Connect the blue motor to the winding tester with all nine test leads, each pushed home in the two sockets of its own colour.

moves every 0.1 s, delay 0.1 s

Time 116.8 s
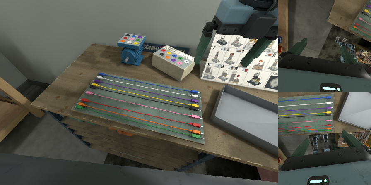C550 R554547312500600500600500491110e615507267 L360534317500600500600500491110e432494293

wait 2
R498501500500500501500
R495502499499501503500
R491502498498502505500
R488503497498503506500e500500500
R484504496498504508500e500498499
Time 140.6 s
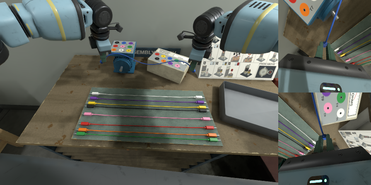C550 R563590362510598516546481587011e597527288 L458584372483597518544524413011e417526304

R490491518507507513500 L511484522508491486500
R490490518508506513500e503501500 L512484522508492486500
R490491518508506513500e503500499 L512485523508492486500
R490491518508506513500e503504500 L513485524509491486500
R489492519507506513500 L512486524509491486500
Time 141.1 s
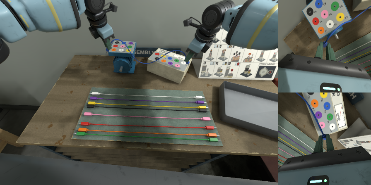C550 R558584372489595529561483577011e598528287 L464575384505595532563521426011e417526304

R489493519507506513500 L512487524508491486500
R489494519507506513500 L512489525508491486500
R490495519507507513500 L513490526508491486500
R489496519507506512500 L513491526508491486500
R489496519508506512500 L512492526509491486500e509505504
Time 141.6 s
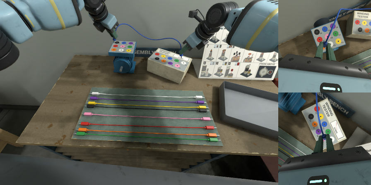C550 R552580383471585543573491567011e598533288 L471568398523585548580512441011e420529306

R488502520508506512500 L512498527508492487500e513507503
R488508520507506511500 L512505526507493488500
R488516518504504508500 L512515522505495492500
R490520514502502504500 L508520516503497497500
R494515507 L504514508
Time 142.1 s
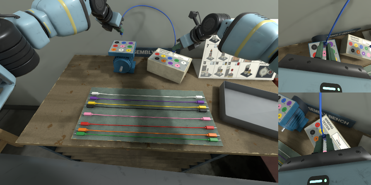C550 R546582393460572556581499559011e594541290 L478569412533572562589500454011e429534307

R498504502501500500500
hold
hold
hold
hold
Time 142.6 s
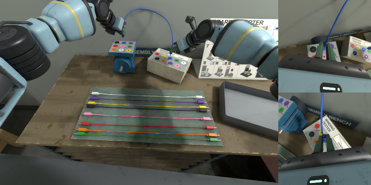C550 R544586395459571557581499558011e592543291 L479572414532571563589500454011e432537308

R500502499 L500505500
R500503499 L499509500
R501505499 L499509500
R500505500 L500506500
R500505500 L501504500
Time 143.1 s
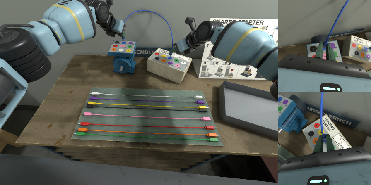C550 R545587395459571557581499558011e592544290 L478575414532571563589500454011e432538308

R500505500e499499500 L501505500
R500505500 L500506500
R500506500499500500500 L500507500
R500511500 L499511500499500500500
R500514500499500500500 L500514501498500500500
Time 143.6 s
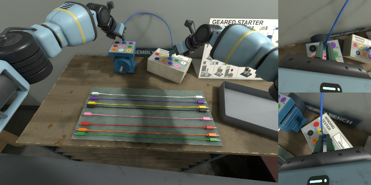C550 R545590395459571557581500558011e592545291 L479578414532571563589500454011e432540308

R500517500498500499500 L500517501
R500520501497499499500 L500520501497500501500
R500523501496499498500 L500522501
R500524501 L500526501495500502500
R500525501495500498500 L500527501
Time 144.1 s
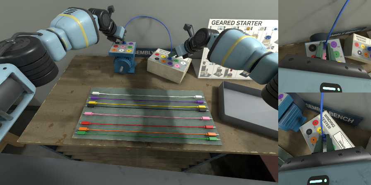C550 R545594397459571557581500559011e590548293 L479581416533570563589500454011e434543310

hold
hold
R500518501496500498500 L500520501495500502500
R500512501497500498500 L500512501496500501500
R500506501498499498500 L500506501497500501500
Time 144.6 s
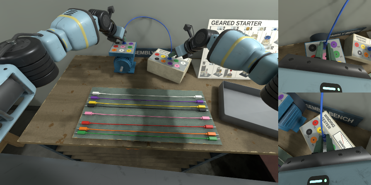C550 R545593397458570558581500558011e590548293 L479581416533570564589500454011e434543310

R500501501499499499510 L500501501498500501510
R500500501499500499507 L500500500499500500507
hold
R499498499
R500497498 L499497499
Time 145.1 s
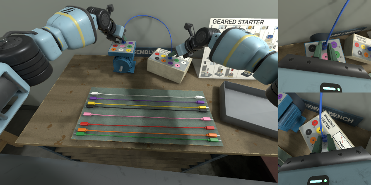C550 R545593395459571557581500558018e592547290 L479581414533570563589499454018e431541308

R502488498 L499488498e496489499
R505476495e511483496 L497476494500501501500
R509470487499499498500e517477494 L493470486499502503500
R512472480497497495491e519477491 L489473478497503505491
R512485475495495491500e517481491 L488488471494506508500
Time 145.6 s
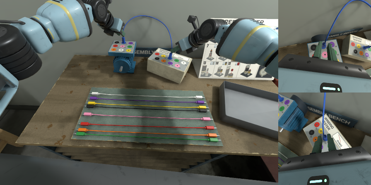C550 R547583392460572556581499559018e596540289 L477571411532571562588501453018e426535307

R510499472493493488500e512486494 L488503468493509512500
R509507472492493487500e508488496 L488512467492510514500
R509507473492493487500 L489513467492510514500
R509508472492493486500 L489513467491510514500
R508508472492493486500 L489514467491509515500
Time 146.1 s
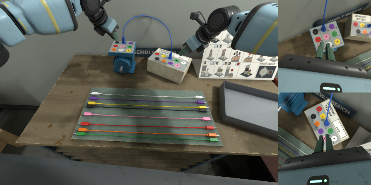C550 R552581377471585543572490568009e603532285 L471571394524584549579513440009e414528304

R508509473492493487500 L490514468492510515500
R508509473492493487500 L489514468492510514500
R508510472492493487500e501491498 L490515468491509514500
R507509473492493487500e499489499 L490515468491509514500e496494496
R507509473492493486500 L489515468492510514500e496493497
